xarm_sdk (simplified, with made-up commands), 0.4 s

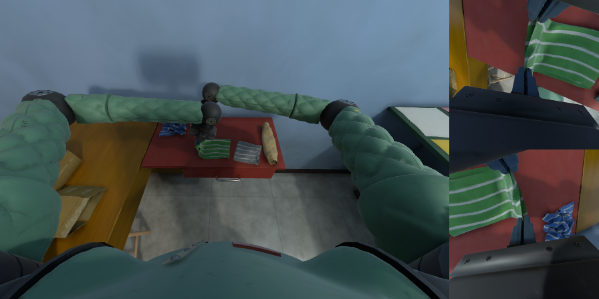R 723 135 875, -8 38 -92, -1 92 38, 3. L 626 135 868, 8 38 -92, 1 -92 -38, 4. Base. Head 0 52. Camera 140 2 1435, 61 0 -79, 0 -100 0
right.set_servo_cartesian([722.9, 134.9, 874.9, 157.4, -4.1, -177.8])
right.set_gripper_position(21)
left.set_servo_cartesian([625.8, 134.7, 868.3, -157.3, -4.4, -1.5])
left.set_gripper_position(27)
base.move(0.0, 0.0, 0.0)
head.move(-0.1, 51.6)

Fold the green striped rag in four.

right.set_servo_cartesian([721.9, 95.4, 881.6, 152.0, -4.0, -178.3])
right.set_gripper_position(40)
left.set_servo_cartesian([625.4, 96.3, 874.8, -151.8, -4.1, -2.4])
left.set_gripper_position(36)
head.move(0.1, 51.5)
